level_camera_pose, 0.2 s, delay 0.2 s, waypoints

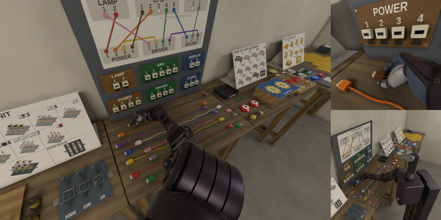R -200 624 549, -66 68 -32, -48 -6 87, 16, tips 14 19 105, 13 60 106, 5 37 62, -8 34 55, -18 33 50. Base. Head -65 43. Camera 1495, 0 68 73, 100 0 0
R450656387434568468452494587016t500500500i500500500m500500500r500500500l500500500 B500500500 E500500

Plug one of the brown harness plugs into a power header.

R450656387434568468452495587007t498506500i500494500l500500499 E501500
